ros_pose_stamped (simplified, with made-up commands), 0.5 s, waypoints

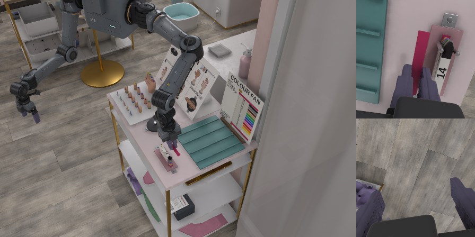R 526 -261 697, 0 0 -100, 0 -100 0, 94. L 418 616 863, -5 13 -99, 86 -50 -11, 13. Base. Camera 1297 1164 2097, -60 -36 -71, -51 86 0
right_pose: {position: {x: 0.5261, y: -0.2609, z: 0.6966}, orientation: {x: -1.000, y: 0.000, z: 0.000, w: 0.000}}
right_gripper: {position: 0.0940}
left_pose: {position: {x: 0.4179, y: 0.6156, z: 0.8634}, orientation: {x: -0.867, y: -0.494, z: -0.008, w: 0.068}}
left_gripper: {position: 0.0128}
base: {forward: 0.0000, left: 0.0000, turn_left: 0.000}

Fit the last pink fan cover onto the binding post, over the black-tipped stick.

right_pose: {position: {x: 0.5259, y: -0.2609, z: 0.6974}, orientation: {x: -1.000, y: 0.000, z: 0.000, w: 0.001}}
left_pose: {position: {x: 0.4371, y: 0.5993, z: 0.8670}, orientation: {x: -0.867, y: -0.494, z: -0.009, w: 0.062}}
left_gripper: {position: 0.0000}
base: {forward: 0.0000, left: 0.0000, turn_left: 0.001}
